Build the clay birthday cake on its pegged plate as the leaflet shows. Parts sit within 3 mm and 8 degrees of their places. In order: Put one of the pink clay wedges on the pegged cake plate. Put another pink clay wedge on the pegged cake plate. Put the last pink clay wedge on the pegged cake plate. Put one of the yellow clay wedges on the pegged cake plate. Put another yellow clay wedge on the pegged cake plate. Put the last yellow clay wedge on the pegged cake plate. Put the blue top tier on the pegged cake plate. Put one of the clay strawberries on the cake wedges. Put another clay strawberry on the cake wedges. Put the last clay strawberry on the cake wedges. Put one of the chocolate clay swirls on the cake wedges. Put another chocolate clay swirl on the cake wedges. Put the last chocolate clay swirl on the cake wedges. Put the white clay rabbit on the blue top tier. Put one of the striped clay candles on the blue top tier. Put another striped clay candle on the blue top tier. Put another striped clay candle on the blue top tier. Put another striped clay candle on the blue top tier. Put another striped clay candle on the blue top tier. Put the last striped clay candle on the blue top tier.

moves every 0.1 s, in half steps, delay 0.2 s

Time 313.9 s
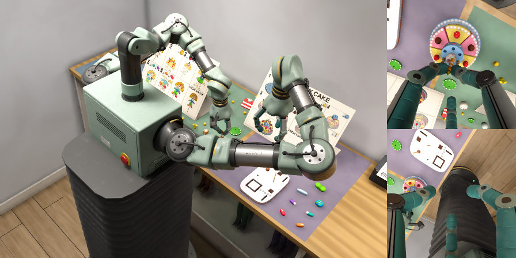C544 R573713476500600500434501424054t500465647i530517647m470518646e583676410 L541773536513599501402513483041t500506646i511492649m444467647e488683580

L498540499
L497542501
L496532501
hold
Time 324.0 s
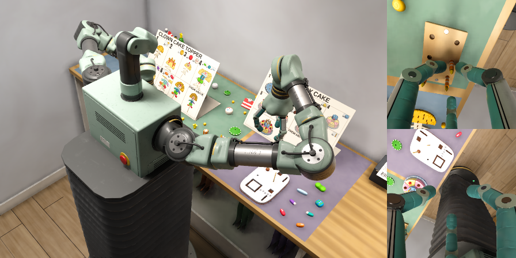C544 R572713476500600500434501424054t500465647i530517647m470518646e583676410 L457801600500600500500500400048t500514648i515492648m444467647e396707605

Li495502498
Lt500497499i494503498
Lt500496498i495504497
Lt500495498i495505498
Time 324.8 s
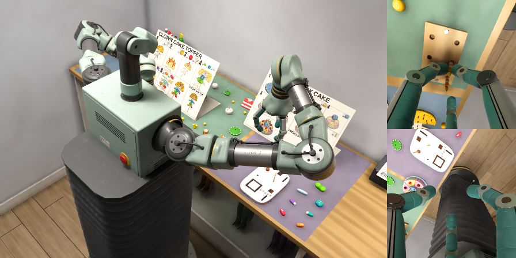C544 R572713476500600500434501424054t500465647i530517647m470518646e583676410 L457801599500600500500500400041t500508647i511493648m444467647e396707605

L499428497
L505404491
L535390471501504498500
L571388443501510498500
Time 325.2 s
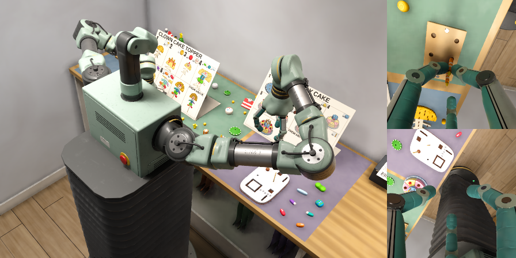C544 R572713476500600500434500424054t500465647i530517647m470518646e583676410 L457795599501600500500500400042t500508647i512494648m444467647e394703604

L607400417503518497500e616446526
L630418400505526497500
L643442387508532496500
L647462380509536497500
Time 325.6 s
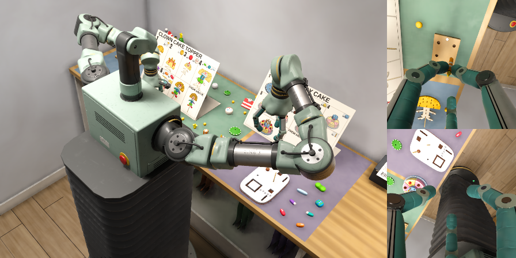C544 R572713476500600500434501424054t500465647i530517647m470518646e583676410 L468779592502600501495501400042t500507647i513494648m444467647e405696607

L650480377510540495500
L651490375510542495500
L653494376510540495500
L655494376510538495500
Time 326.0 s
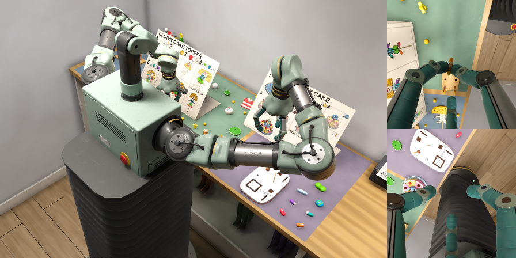C544 R573713476500600500434500424054t500465647i530517647m470518646e583676410 L490773575504600506477506403042t500507647i513494648m444467647e436692608

L656492379508536494500
L655488382508532496500
L648488389505524497500
L639490398
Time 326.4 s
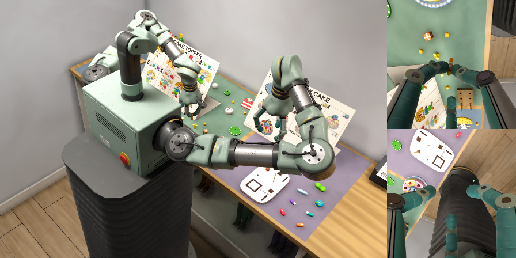C544 R573713476500600500434501424054t500465647i530517647m470518646e583676410 L514773558507599510458512410042t500507647i513494648m444467647e466691598

L622494410
L605498423
L584502437
L564504452
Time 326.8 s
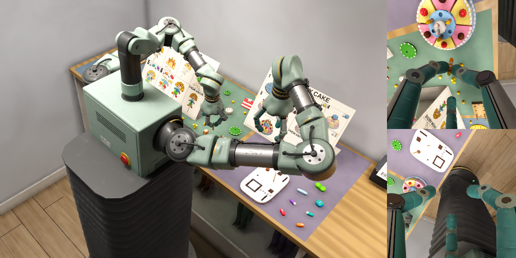C544 R573713476500600500434501425054t500465647i530517647m470518646e583676410 L535772543508599511451514414042t500507647i513494648m444467647e486691584

L542504469
L520508483
L507518492
L499530497
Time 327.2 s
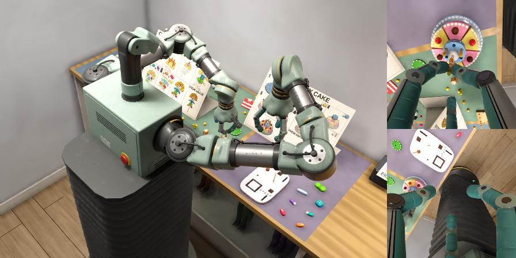C544 R573713476500600500434501424054t500465647i530517647m470518646e583676410 L545773536508599511451514414042t500507647i513494648m444467647e493693577

L498540499501500498500
L498542499
L498532499
hold
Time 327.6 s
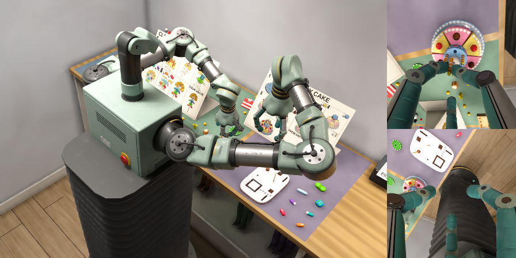C544 R573713476500600500434501424054t500465647i530517647m470518646e583676410 L545777535509599511451514414042t500507647i513494648m444467647e494696576

hold
hold
hold
hold
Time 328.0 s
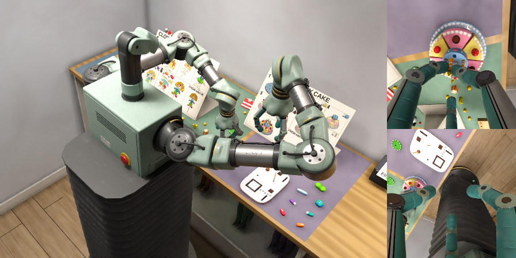C544 R573713476500600500434501424054t500465647i530517647m470518646e583676410 L546781535509599511451514414042t500507647i513494648m444467647e494698576

hold
L497496501
L495496503
hold
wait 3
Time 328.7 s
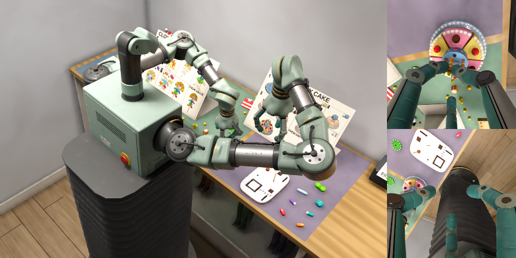C544 R573713476500600500434501424054t500465647i530517647m470518646e583676410 L545780535509599511451514414042t500507647i513494648m444467647e494698576

L496504499499500504500
L495510496500500506500
L495516496
L494520498501500504500
L496520499
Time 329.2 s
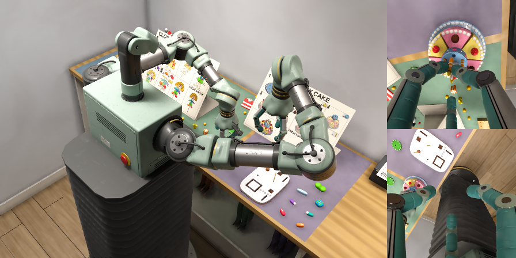C544 R573713476500600500434501424054t500465647i530517647m470518646e583676410 L545782535507599511451513414042t500507647i513494648m444467647e495699576

L496522501
L496520499
L496520499
L498514499
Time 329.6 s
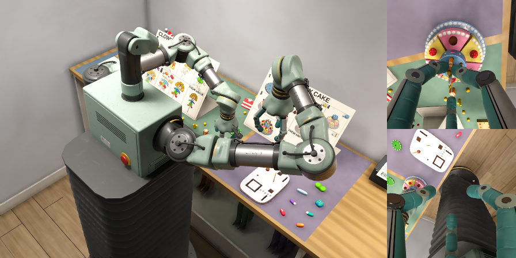C544 R573713476500600500434501424054t500465647i530517647m470518646e583676410 L545785535506599511451512414042t500507647i513494648m444467647e495701575

hold
hold
hold
hold
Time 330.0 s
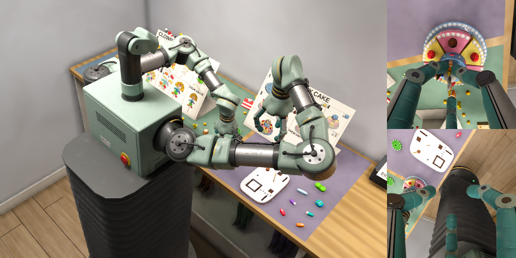C544 R573713476500600500434501424054t500465647i530517647m470518646e583676410 L545787535506599511451513414042t500507647i513494648m444467647e495702575

Lt500504500i503498500
hold
Li503498500
Lt500504499i503498500
Lt500504499i503498499
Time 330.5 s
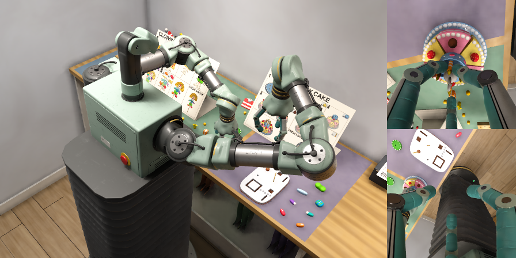C544 R573713476500600500434501424054t500465647i530517647m470518646e583676410 L545787535506599511451513414046t500511647i515493648m444467647e495702575

Lt500504499i503497499
Lt500505500
Lt500506500
Lt500506501
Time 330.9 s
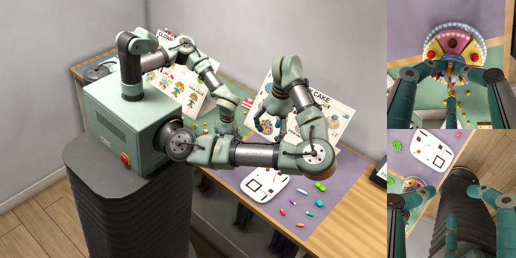C544 R573713476500600500434501424054t500465647i530517647m470518646e583676410 L545787535506599511451513414051t500515646i518490647m444467647e495702575

Lt500505500i501499499
Lt500503500
Lt500501500
hold
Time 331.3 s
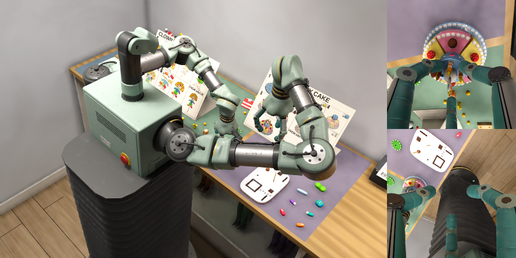C544 R573713476500600500434501424054t500465647i530517647m470518646e583676410 L545787535506599511451513414057t500522646i519489647m444467647e495702575

hold
L496480499
L496462501
L489436507500494500500e487468515
L479422518498486499500e474456527
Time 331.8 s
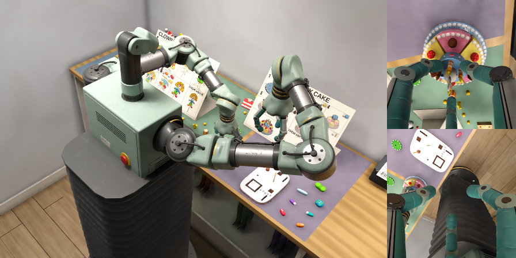C544 R573713476500600500434500424054t500465647i530517647m470518646e583676410 L545786535506599511451513414058t500523646i520489646m444467647e495701575

L448428544497468497500e448462555
L415448573495448496500
L385476599493428496500
L370496613491412495500
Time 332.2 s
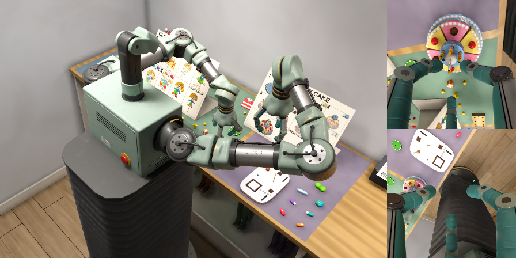C544 R573713476500600501434501424054t500465647i530517647m470518646e583676410 L540776540506599511462512408058t500523646i520489646m444467647e489695581

L364512617490402492500
L365520616489396494500
L368522612491394495500
L371522609491392497500
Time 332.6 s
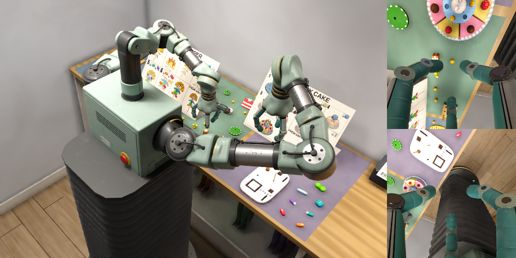C544 R573713476500600500434500424054t500465647i530517647m470518646e583676410 L521776557505600508508508401058t500523646i520489646m444467647e468698598

L373522605491390497500
L375524606492390497500
L372524607492390497500
L373524610494392498500
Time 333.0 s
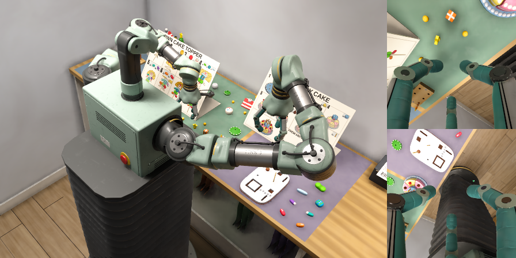C544 R573713476500600501434501424054t500465647i530517647m470518646e583676410 L502780573503600505559502420058t500523646i520489646m444467647e443704607

L368524612494392500500
L368524612494394500500
L371524609494402500500
L380522602496414501500
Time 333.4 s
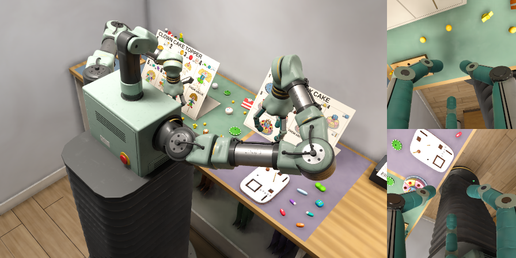C544 R572713476500600501434501424054t500465647i530517647m470518646e583676410 L483784589502600502593499463058t500523646i520489646m444467647e417708609

L393520589497430503500
L409516577497444503500
L426512564499458502500
L441510550499468502500
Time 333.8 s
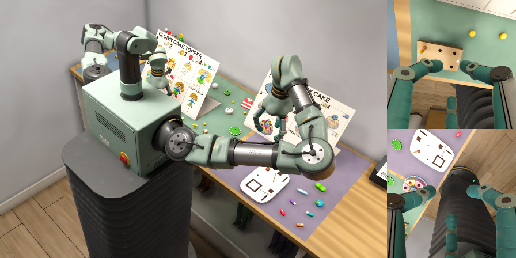C544 R572713476500600500434501424054t500465647i530517647m470518646e583676410 L467787603500600500600500503058t500523646i520489646m444467647e398710605

L460504531500480500500
L478502516
hold
hold
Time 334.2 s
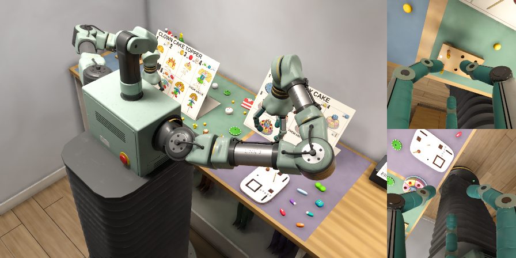C544 R572713476500600500434501424054t500465647i530517647m470518646e583676410 L459789610500600499598500517058t500523646i520489646m444467647e392710603

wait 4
L501498496
hold
hold
hold
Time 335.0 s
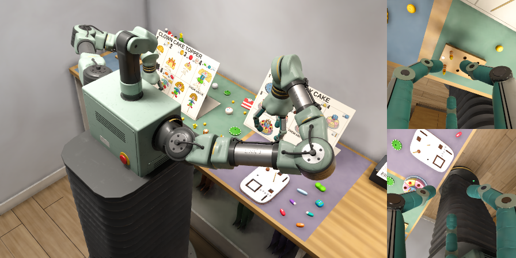C544 R572713476500600500434501424054t500465647i530517647m470518646e583676410 L459789610500600500598500518058t500523646i520489646m444467647e392710603

hold
L498514499
L496530499
L496548499
L496554499
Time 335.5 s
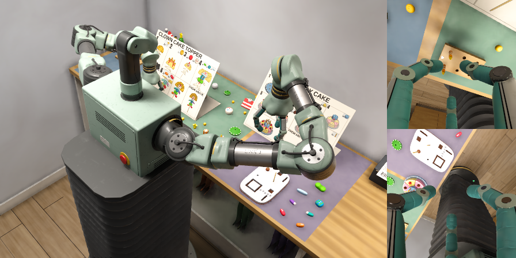C544 R572713476500600500434501424054t500465647i530517647m470518646e583676410 L459790610500600500598500518058t500523646i520489646m444467647e392711603

L498550499
L498542499
L499528497
hold
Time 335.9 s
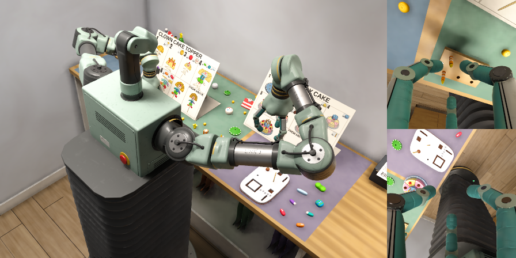C544 R572713476500600500434501424054t500465647i530517647m470518646e583676410 L459798610500600499598500518058t500523646i520489646m444467647e393714603

hold
hold
hold
Lt500496501i497502501
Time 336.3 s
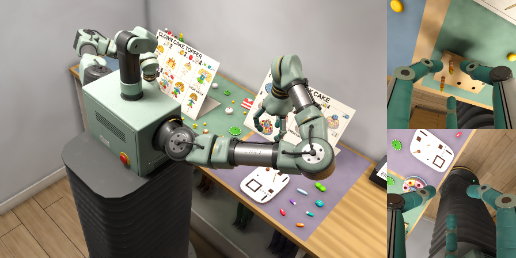C544 R572713476500600500434501424054t500465647i530517647m470518646e583676410 L459800610500600500598500518058t500523646i520489646m444467647e394715603

hold
Lt500496501
Lt500496501i497502501
Lt500496501i497502500
Lt500495500i497501500
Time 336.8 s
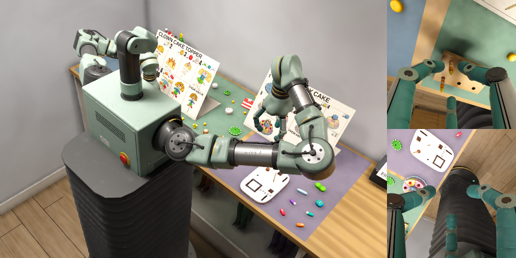C544 R572713476500600500434501424054t500465647i530517647m470518646e583676410 L459801610500600500598500518053t500518648i517490647m444467647e394715603

Lt500494499i497501500
Lt500493498i497502500
Lt500495499i497502500
Li497502500
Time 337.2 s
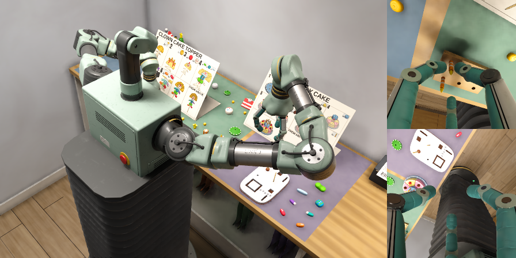C544 R572713476500600500434501424054t500465647i530517647m470518646e583676410 L459800610500600500598500518046t500512647i514492648m444467647e394715603

Li497502500
Lt500497499i497502500
Li496502499
Lt500496498i496503499
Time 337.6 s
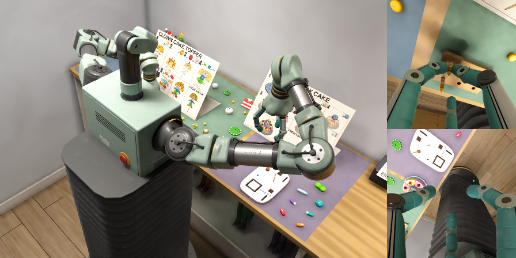C544 R572713476500600500434501424054t500465647i530517647m470518646e583676410 L459800610500600500598500518043t500509647i512493649m444467647e394715603

L498494499
L498480499t500497498
L498458499
L501428498
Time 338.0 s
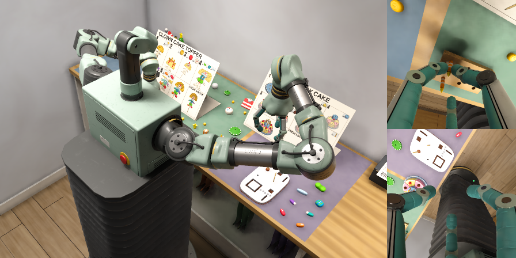C544 R572713476500600500434501424054t500465647i530517647m470518646e583676410 L459800610500600500598500518042t500508647i512492649m444467647e394715603

L509404492
L538396466501502503500
L576404436501504504500
L612426409500506506500
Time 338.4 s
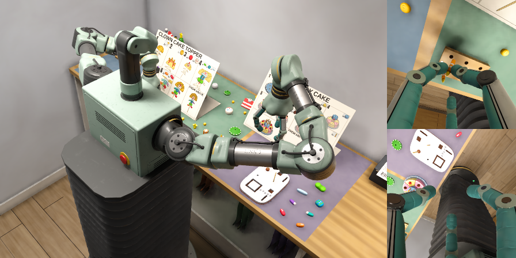C544 R572713476500600500434500424054t500465647i530517647m470518646e583676410 L459791610500600500598500518042t500507646i512492649m444467647e392711603

L637448391500508506500
L648466382499510508500e689494527
L652476377502510507500
L653480376501510509500
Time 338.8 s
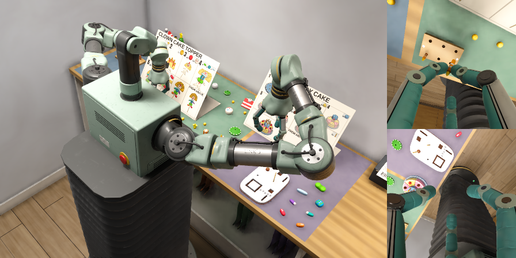C544 R572713476500600500434501424054t500465647i530517647m470518646e583676410 L475780598498600500599502515042t500507646i512492649m444467647e412709608

L653482376502510507500
L653482374499510508500
L653484374500510506500
L653484374500510506500
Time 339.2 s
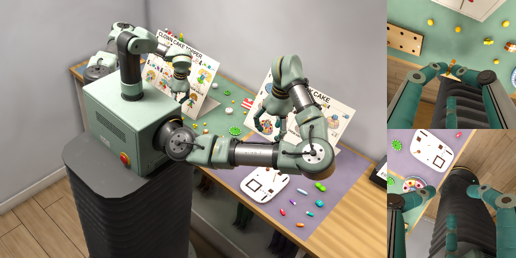C544 R573713476500600500434501424054t500465647i530517647m470518646e583676410 L498777580493600501599507510042t500507646i512492649m444467647e443708607

L650484377500510506500
L644484383500510506500
L633486390500508506500
L618486404
